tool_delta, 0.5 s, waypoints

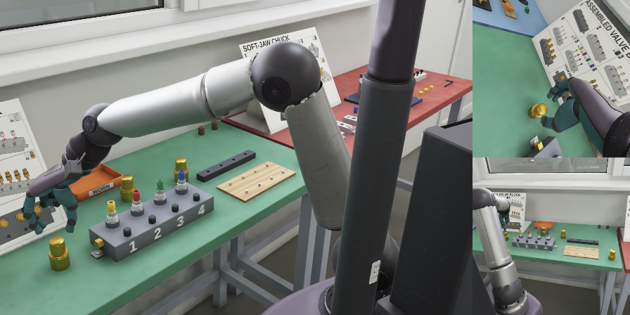R -336 548 794, 0 100 0, -100 0 3, 41, tips 15 19 125, 24 75 125, 6 74 125, -10 40 66, -22 39 59. Base. Camera 644, 1 44 90, 100 -2 0

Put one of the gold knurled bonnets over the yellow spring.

R501501539500501499499t500500500i500500500m500501500r500500500l500500499 B500500500
